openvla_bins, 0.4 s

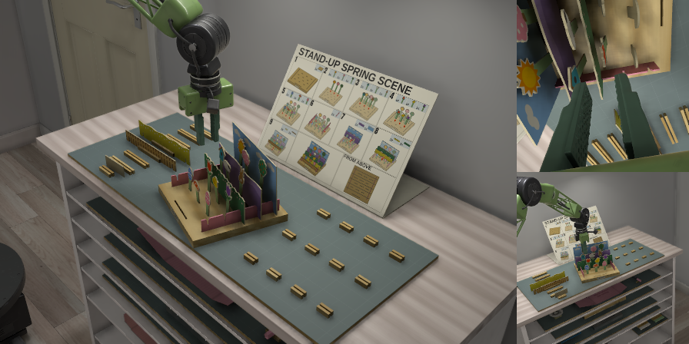R -114 -66 1338, -1 85 53, -87 25 -42, 24. Base. Camera 806, 1 -85 -53

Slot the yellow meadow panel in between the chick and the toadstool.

86 103 184 129 112 118 59 128 128 128
